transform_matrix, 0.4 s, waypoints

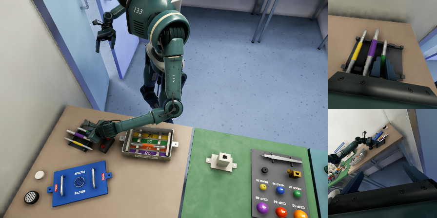R 282 -185 993, 49 79 -36, 69 -61 -39, 110. L 549 248 872, 51 -57 -64, -78 -63 -5, 12. Base. Camera 416 882 1840, -24 -50 -83, -88 47 -3
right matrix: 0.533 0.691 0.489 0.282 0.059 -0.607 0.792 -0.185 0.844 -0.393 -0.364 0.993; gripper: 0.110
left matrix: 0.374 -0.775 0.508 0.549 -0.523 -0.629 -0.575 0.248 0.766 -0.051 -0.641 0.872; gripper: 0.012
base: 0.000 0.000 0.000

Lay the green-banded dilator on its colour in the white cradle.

right matrix: 0.533 0.691 0.489 0.281 0.059 -0.607 0.792 -0.185 0.844 -0.393 -0.364 0.993
left matrix: 0.384 -0.765 0.517 0.534 -0.514 -0.643 -0.568 0.259 0.767 -0.048 -0.640 0.917; gripper: 0.000
